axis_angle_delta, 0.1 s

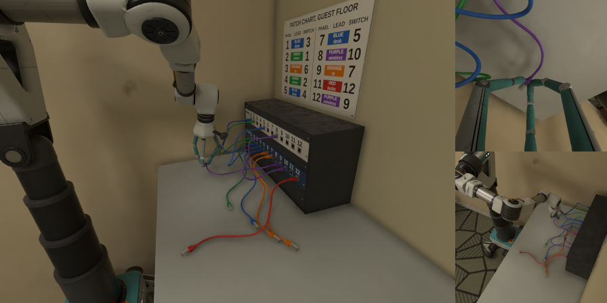R 489 110 872, -10 26 -96, -98 -20 5, 7, tips 0 -21 199, 4 1 200, -4 0 200. Base. Camera 395 -685 1262, 22 89 -40, 96 -27 -6

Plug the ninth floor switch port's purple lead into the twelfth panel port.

position: 0.1 -5.1 1.4; rotation: 0.31 0.06 -0.95 12.1; gripper: 1.3; thumb: 0.0 0.8 -0.2; index: -1.4 -0.7 -0.6; middle: 1.5 -0.7 -0.6
base: 0.0 0.0 0.0
